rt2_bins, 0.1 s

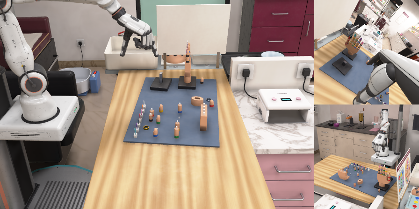R 510 173 232, 0 0 -100, 100 1 0, 95, tips 22 -15 175, 21 141 178, 9 62 106, -14 57 94, -30 55 85. Base. Camera 714 -1308 823, -8 86 -50, 100 8 -2

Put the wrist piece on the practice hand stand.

0 135 126 126 128 128 134 102 128 131 128 128 125 128 128 128 128 128 128 128 128 128 128 128 128 128
